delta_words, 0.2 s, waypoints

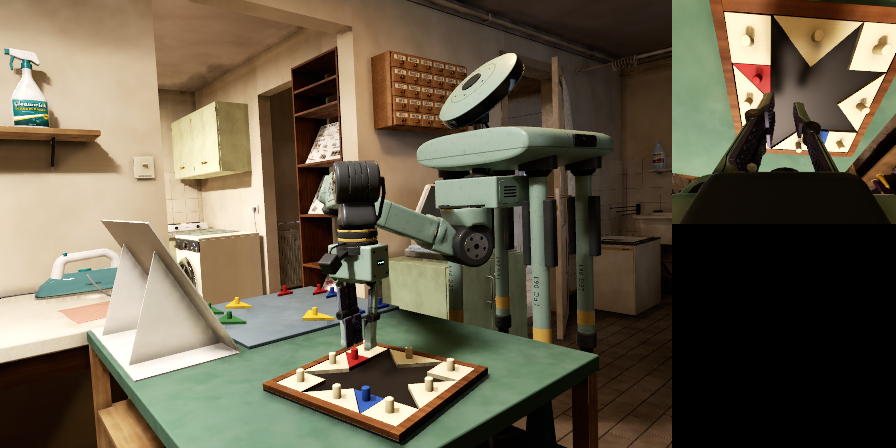R 29 225 710, -1 100 0, 78 1 -63, 24. Base. Camera 294, 0 6 100, 100 5 0

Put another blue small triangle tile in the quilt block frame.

R right 1 away 62 tipright 1 B500500500
